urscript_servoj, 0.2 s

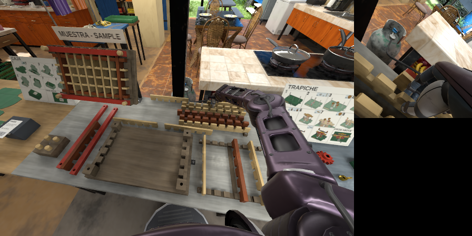R joints 81 31 -119 42 82 -30 44, 676 -313 51, 0 0 -100, 96 -27 0, 7, tips 13 28 106, 20 48 106, 5 48 106, -9 33 55, -18 33 50. Torso joints 711. Base. Camera 128 -12 608, 64 -8 -76, -12 -99 0
servoj([1.4097, 0.5461, -2.0776, 0.7339, 1.4364, -0.5259, 0.7722])
rq_move(232)
set_thumb([0.013, 0.028, 0.106])
set_index([0.020, 0.048, 0.106])
set_middle([0.005, 0.048, 0.106])
set_ring([-0.009, 0.033, 0.055])
set_little([-0.018, 0.033, 0.050])
set_torso([0.711])
set_base([0.000, 0.000, 0.0000])

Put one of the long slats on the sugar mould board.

servoj([1.4090, 0.5462, -2.0780, 0.7343, 1.4359, -0.5256, 0.7730])
rq_move(255)
set_thumb([0.014, 0.039, 0.102])
set_index([0.019, 0.045, 0.104])
set_middle([0.005, 0.046, 0.104])
set_ring([-0.009, 0.033, 0.052])
set_little([-0.018, 0.033, 0.048])
